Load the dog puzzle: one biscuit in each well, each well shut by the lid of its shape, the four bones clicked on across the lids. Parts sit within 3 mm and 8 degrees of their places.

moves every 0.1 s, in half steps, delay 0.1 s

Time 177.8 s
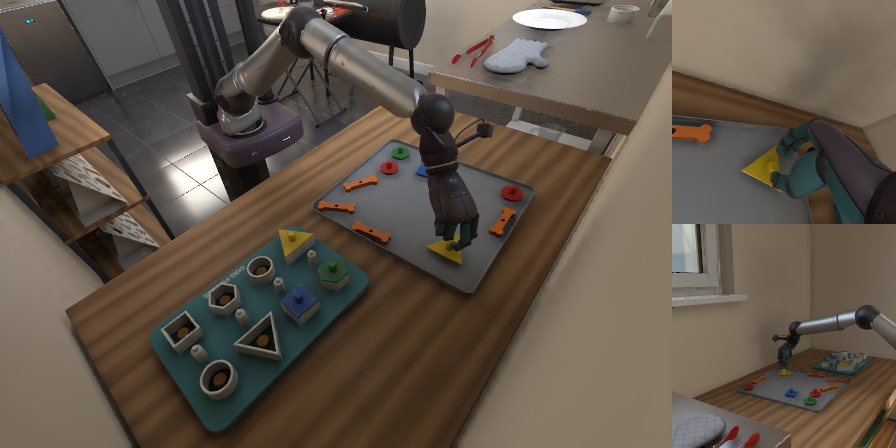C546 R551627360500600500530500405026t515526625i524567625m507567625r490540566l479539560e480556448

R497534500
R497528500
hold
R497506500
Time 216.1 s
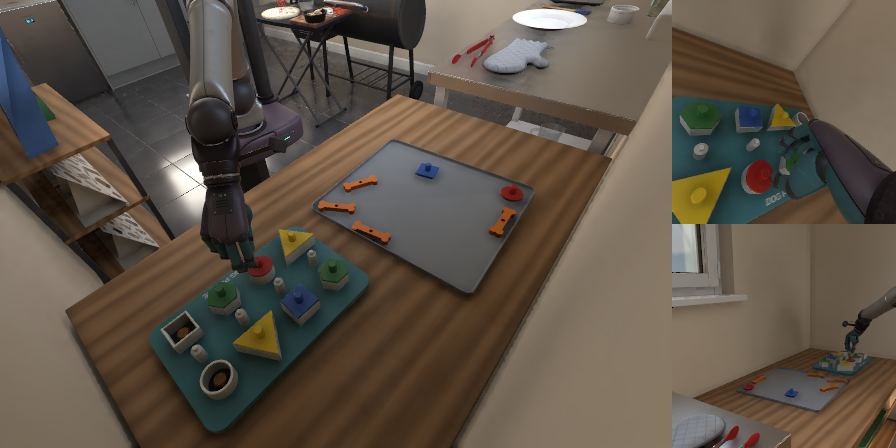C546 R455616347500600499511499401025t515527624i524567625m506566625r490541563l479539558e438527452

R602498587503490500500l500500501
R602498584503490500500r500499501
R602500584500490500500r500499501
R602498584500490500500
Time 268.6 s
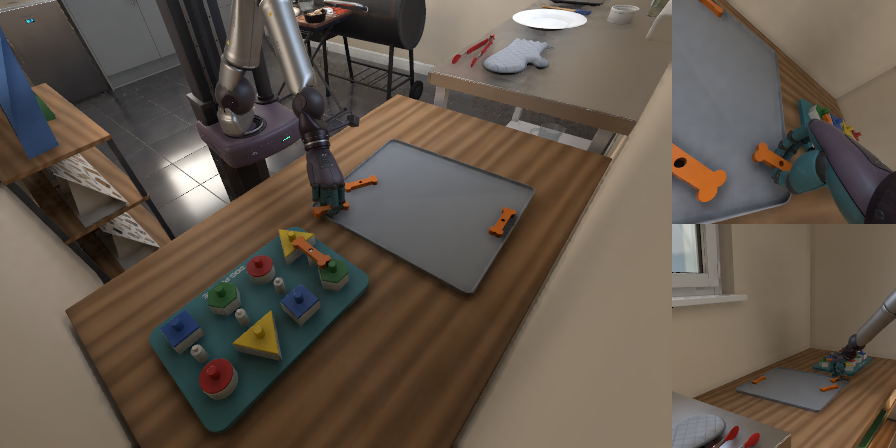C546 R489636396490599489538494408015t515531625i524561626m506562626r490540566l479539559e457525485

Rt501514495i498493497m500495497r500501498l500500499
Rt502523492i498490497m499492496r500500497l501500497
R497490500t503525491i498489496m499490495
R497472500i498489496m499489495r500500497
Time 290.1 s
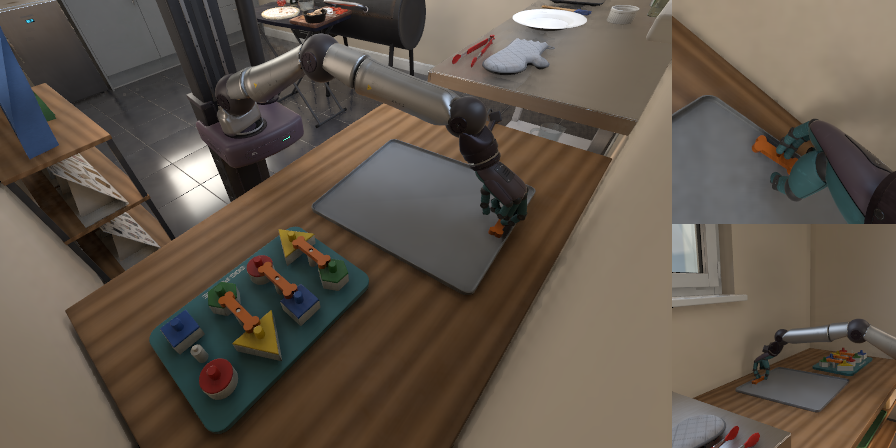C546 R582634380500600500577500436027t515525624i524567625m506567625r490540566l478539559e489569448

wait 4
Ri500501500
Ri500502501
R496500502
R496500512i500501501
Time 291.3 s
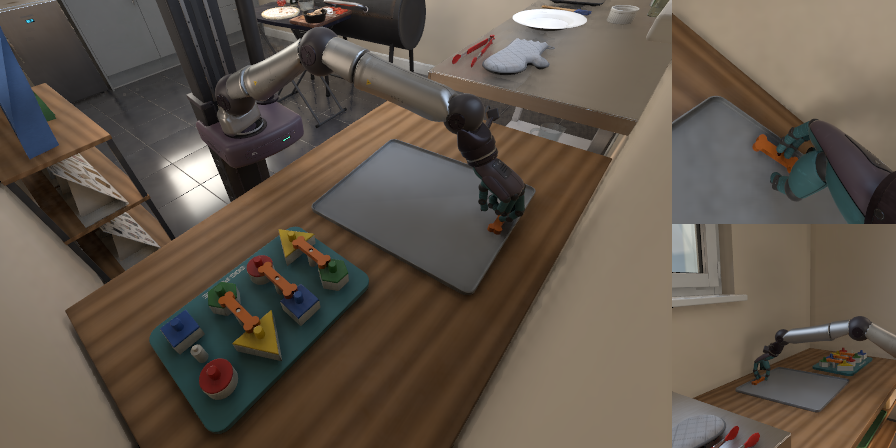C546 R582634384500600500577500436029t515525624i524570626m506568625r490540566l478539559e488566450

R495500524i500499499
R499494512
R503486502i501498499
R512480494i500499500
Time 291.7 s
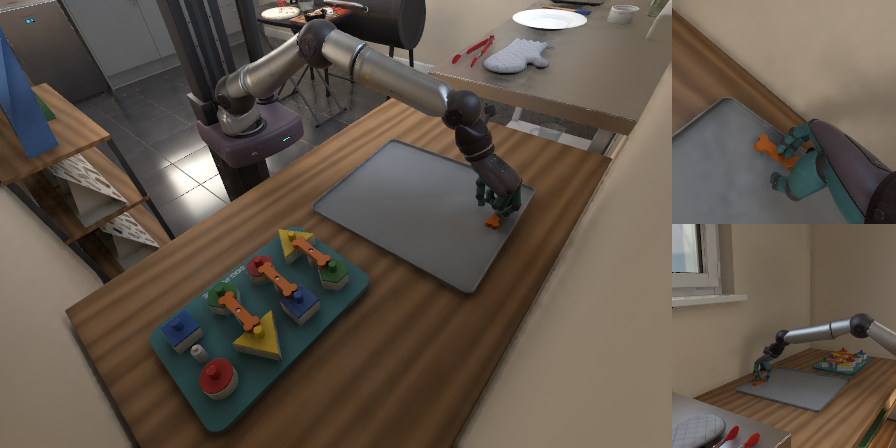C546 R582634387500600500577500436029t515525624i523569625m506568625r490540566l478539559e488563453

R518480488
R517486490
R510490493
hold
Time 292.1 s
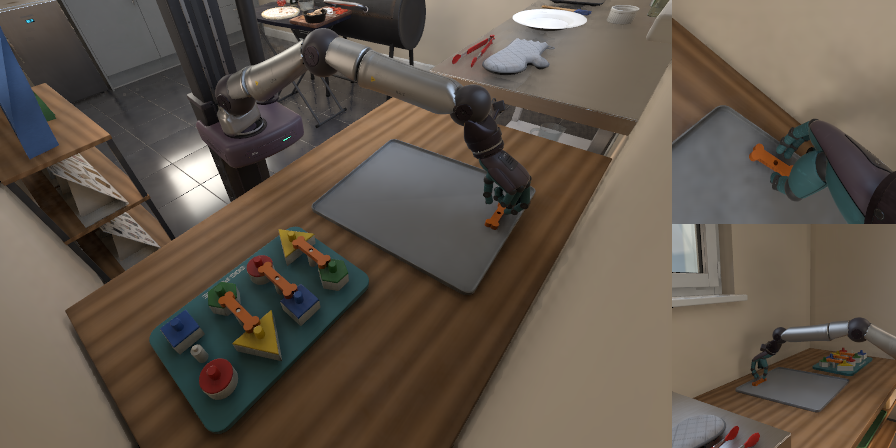C546 R585632386500600500577500436028t515525624i524568625m506568625r490540566l478539559e489567451

hold
hold
R501514496
R503530492
R503536492
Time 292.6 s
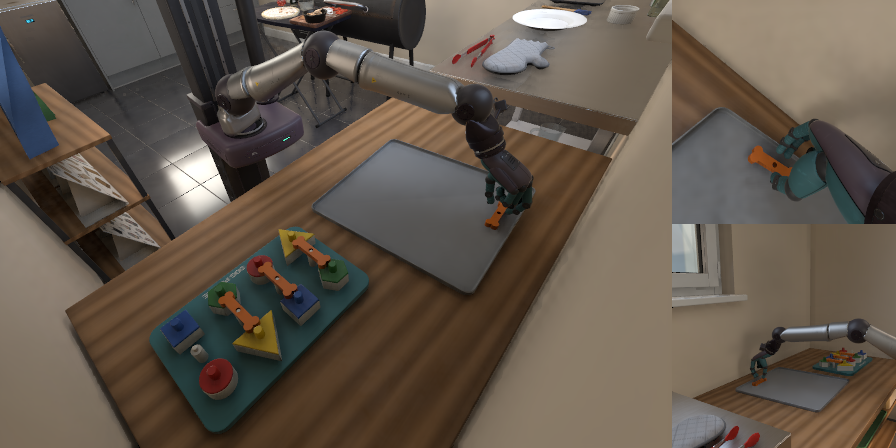C546 R586631385500600500577500436028t515525624i524568625m506568625r490540566l478539559e490569450

R501528496
R498516499
hold
hold
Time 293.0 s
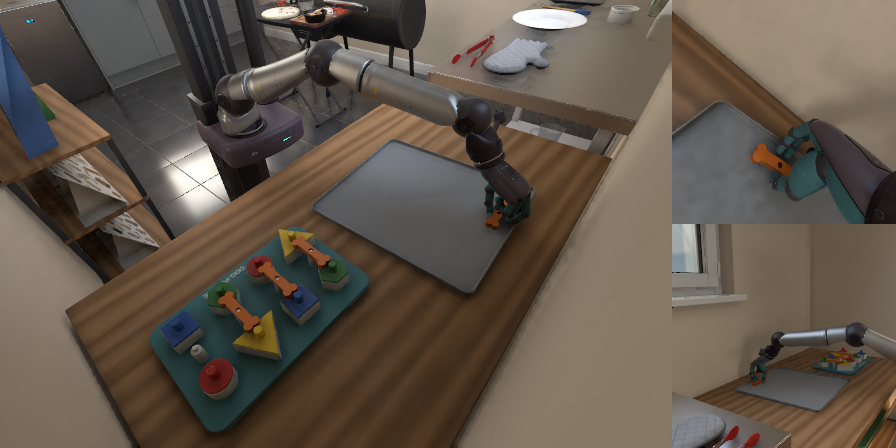C546 R587637384500600500577500436028t515525624i524568625m506568625r490540566l478539559e491573449

Ri500501500
hold
Rt500504500i500496500m500495500
R493500503
hold
R492500504t500503500i500495500m500495500
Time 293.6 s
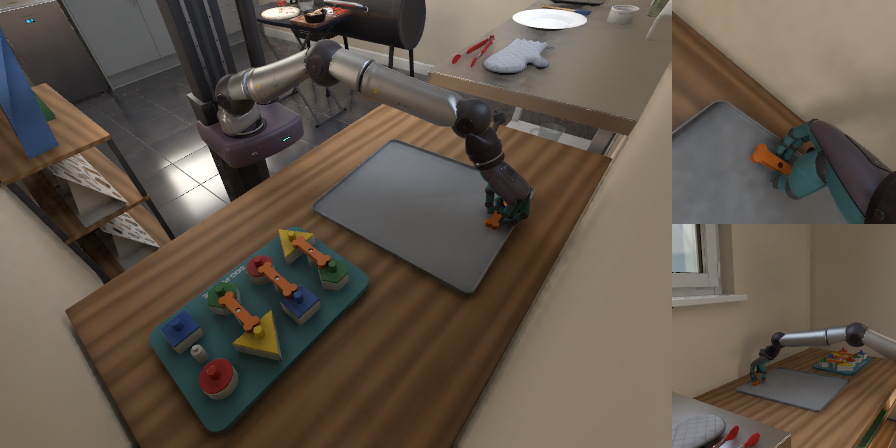C546 R587637384500600500577500436025t515527624i524567625m506566625r490540566l478539559e491572449

Rt500503500i500495500m500495500
Rt500503500i500495500m500495500
Rt500503500i500495500m500495500
R497500500t500499500i500494500m500501500
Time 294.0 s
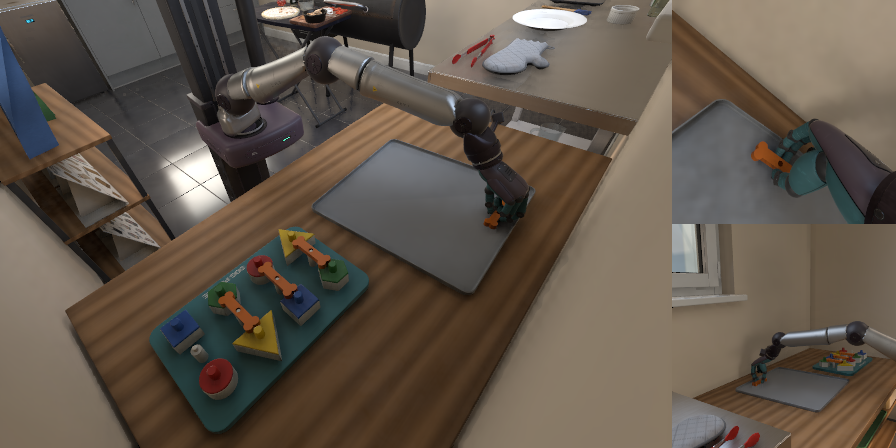C546 R586637384500600500577500436015t515530624i524561626m506560625r490540566l478539559e491571450

R497496500t500504499i500498499m500498499
R497480500t501513496i499495498m499494497r500501498l501500498
R494456498500502500500t502523492i498492496m499490495r500500497
R480422491498506499500t502523492i498490496m499490495l501501497
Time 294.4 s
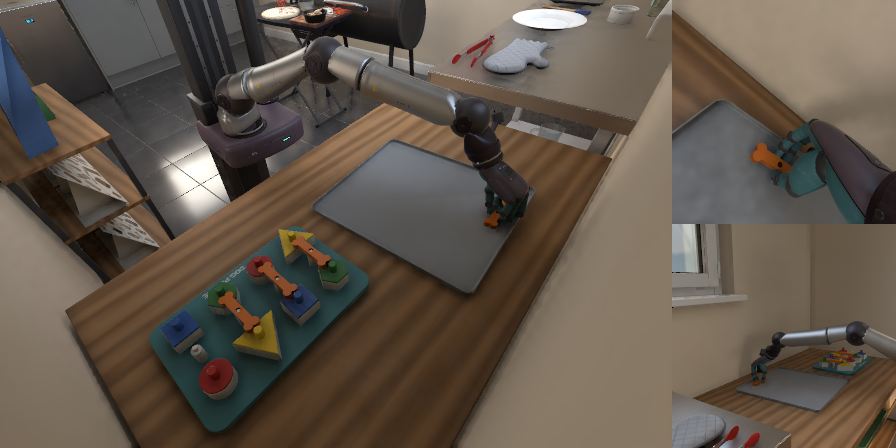C546 R586637384500600500577500436013t515530624i524559625m506559625r490540565l478539559e491571450

R461404482498512499500t501514496i499493497m500494497r500500497
R435402471500520500500r500500497l501500498
R413416460500528500500r500500497l500500498
R394440449500534500500r500500497l500500498
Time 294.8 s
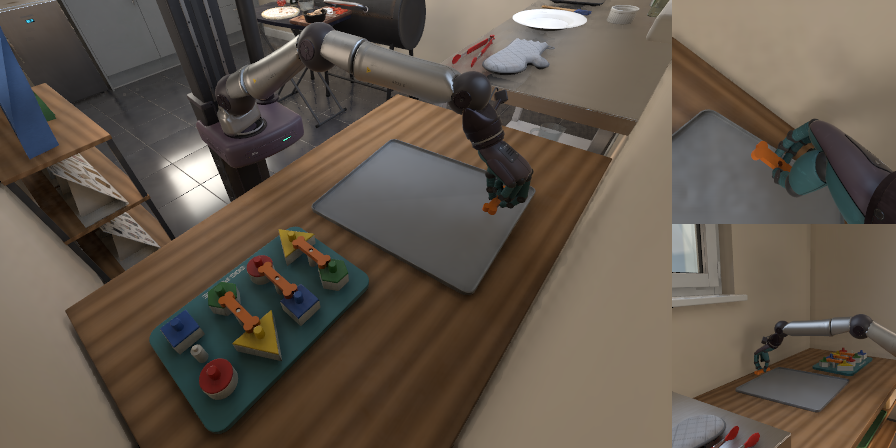C546 R580622381500600500572500431012t515532624i524559625m506558625r490540562l479540556e487563451

R383458444500536500500
R376476439502536501500i498493498r500501497l500501498
R375486438502534501500t502516495m499493497l500501498
R376494439500534500500t502514496l500501498
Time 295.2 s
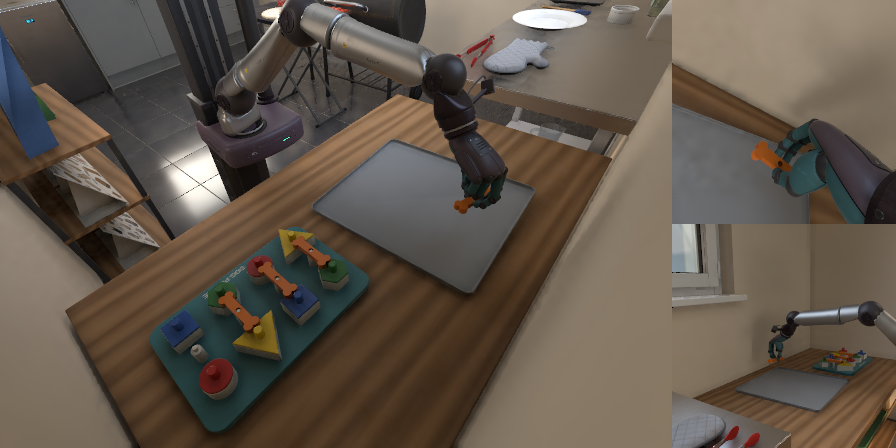C546 R561614372500600500556500417012t515532624i524559625m506558625r490540559l479540554e479550454

R376498439499534502500r499501499
R375498441499536502500i499492497m500494497l500501499
R375498441499536502500
R375498441500536500500t501514495r500501499
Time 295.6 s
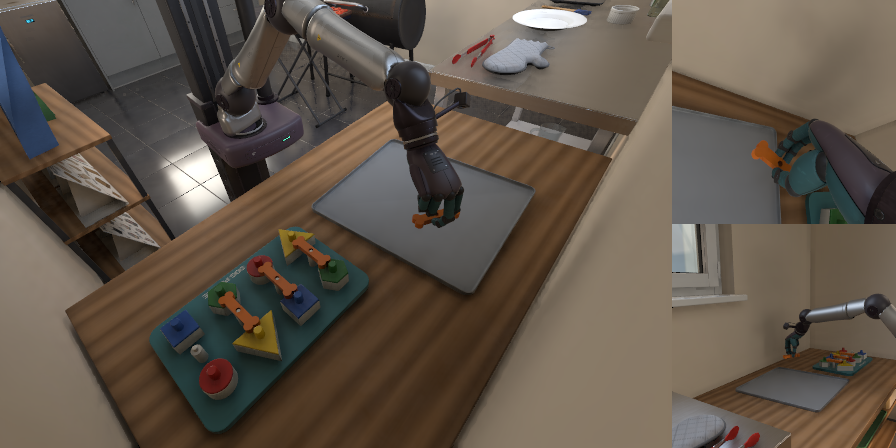C546 R539613360500600500537500407012t516532624i523560625m506558625r490541557l478541552e473544454

R374498440500534500500
R376498439500534500500
R376498439500534500500
R376500439500536500500
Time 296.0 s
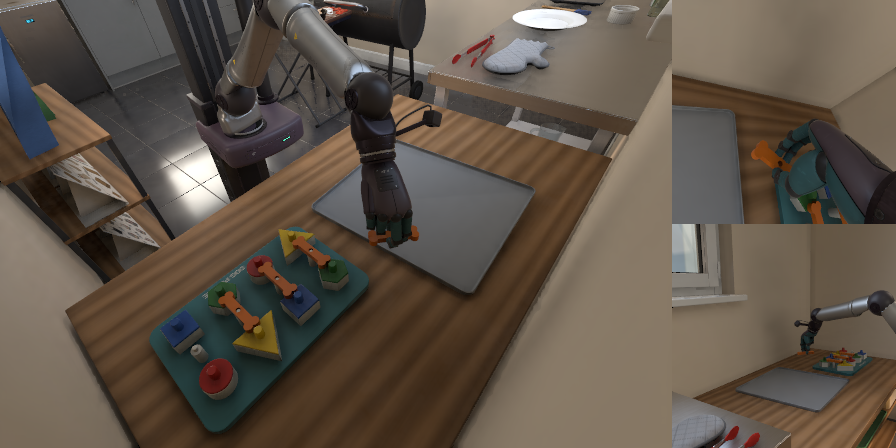C546 R517613349500600500515500401012t516532624i524559625m506558625r490542556l478542551e468542452

R375500441499536502500
R375498441499536502500
R377498442500534500500
R376498439500534500500
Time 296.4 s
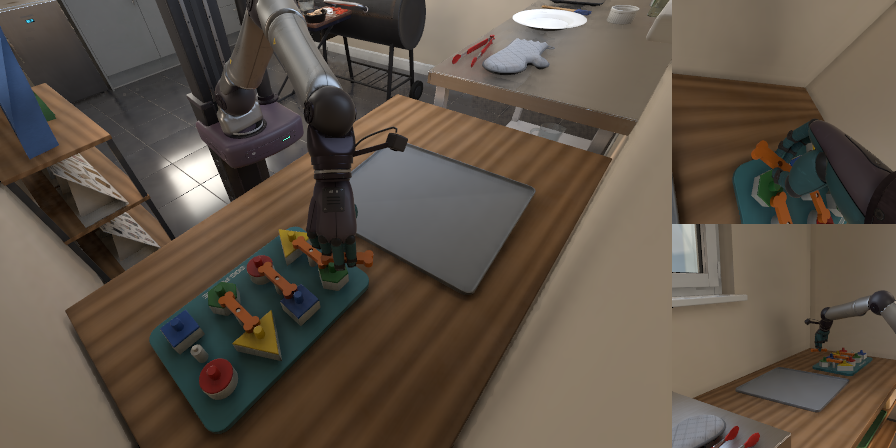C546 R498613339500600500496500400012t516532624i524559625m506558625r490542556l478542551e465542448

R376498439500534500500
R376498439499534502500
R377498442499536502500
R375498441500536500500
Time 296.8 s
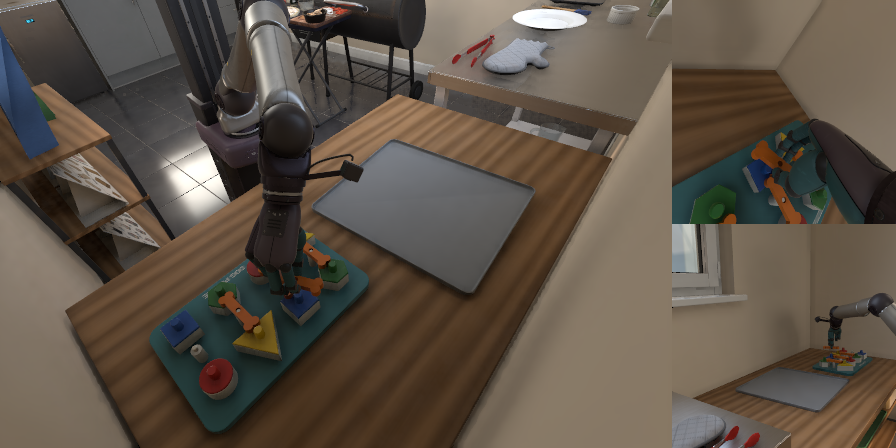C546 R473613327500600500472500404012t516532624i524559625m506558625r490542556l478542551e462545440

R377500442500536500500
R375500441500534500500
R381504443500534500500
R394512449500534500500
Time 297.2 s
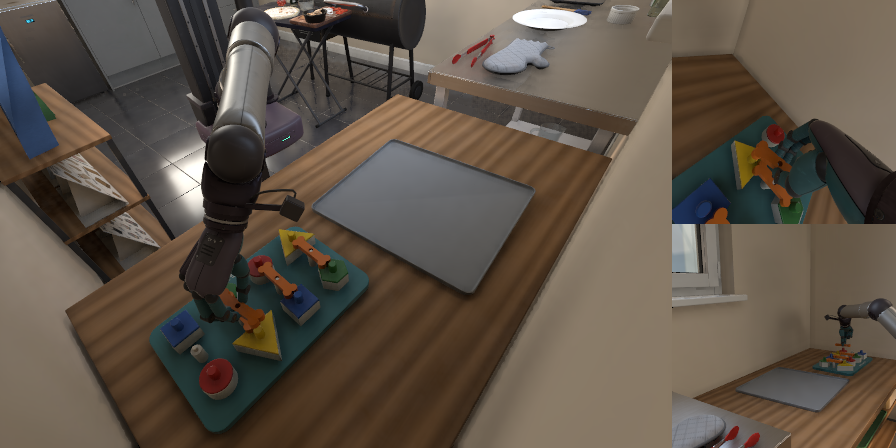C546 R451613316500600500452500412012t516532624i524559625m506558625r490542556l478542551e456552429

R416522460499534502500
R446528476499528502500
R474528489499522502500
R490524497t500514496m500494498r500501500
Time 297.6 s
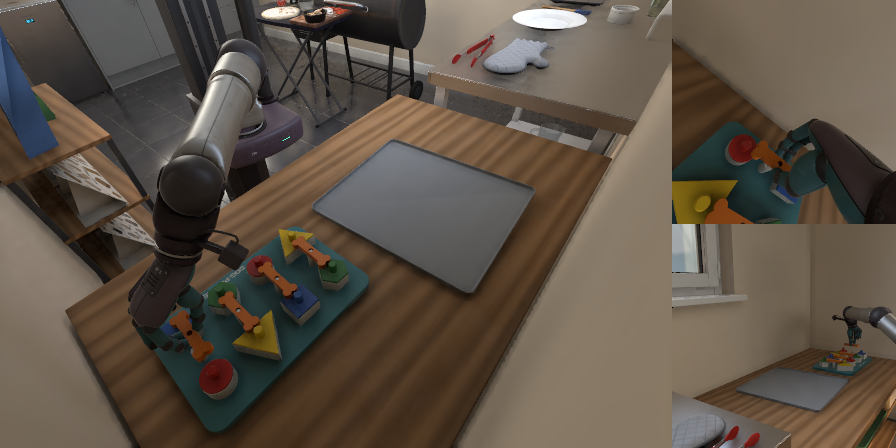C546 R435617307500600500435500424012t516532624i524559625m506558625r490542556l478542551e450562419

R497518500498506499500
R499512502
R500506503
R500504503500500500500
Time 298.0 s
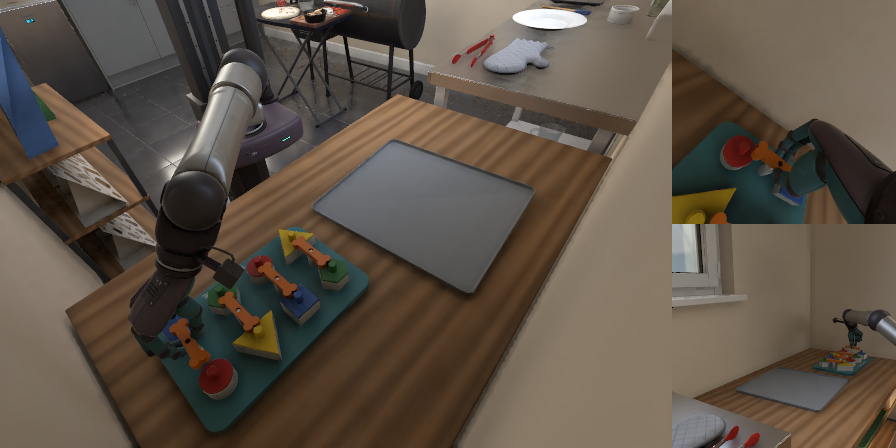C546 R434621307500600500430500428012t515532624i524559625m507558625r490543556l478542551e451564418

hold
hold
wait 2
R499502502500498500500
R499506502500494500500
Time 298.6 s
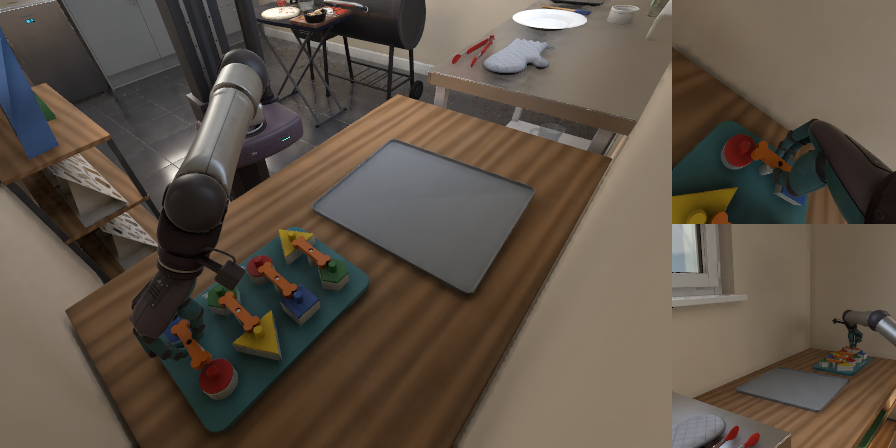C546 R434621307500600500430500428012t515532624i524559625m507558625r490543556l478542551e451564418

R497510500500492500500
R497510500500492500500
R499512502500494500500
R499512502e507506500
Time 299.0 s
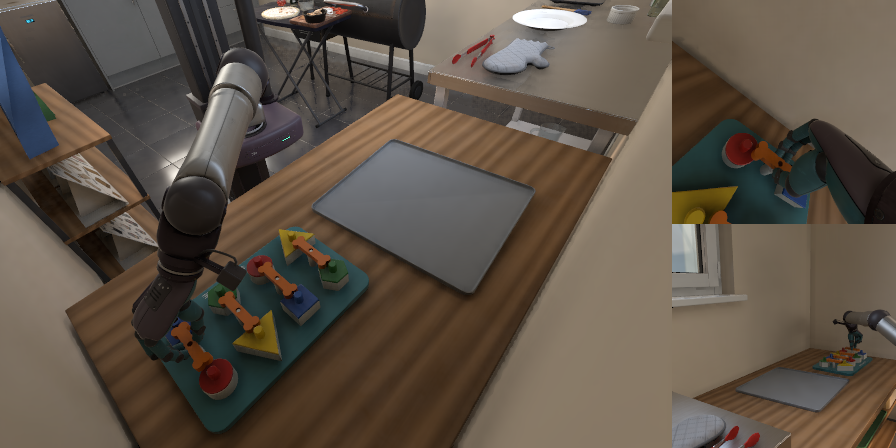C546 R434623307500600500433500426012t515532624i524559625m507558625r490543556l478542551e451564418

R500512503e508508499
R499512502
R499512502
R499512502
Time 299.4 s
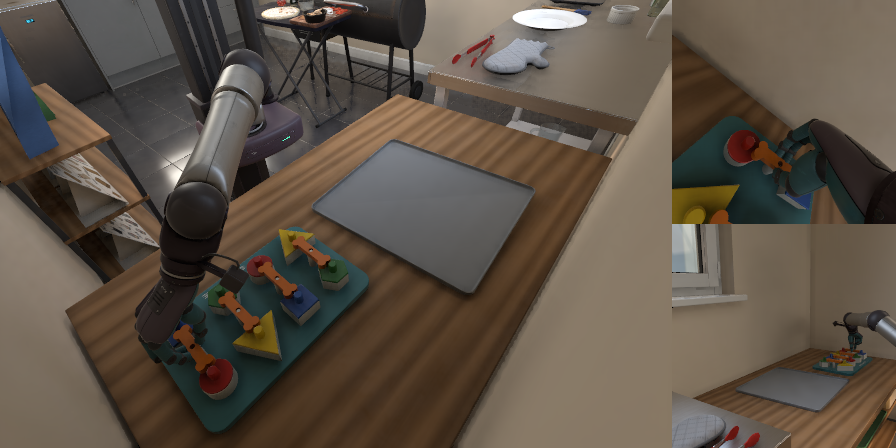C546 R434626307500600500434500424012t515532624i524559625m507558625r490543556l478542551e452565418

R499516502t502517495i499492498m499493497
R499520502t503519493i498491497m499492496
R499524502t503521493i498490497m499491496
Rt503521492
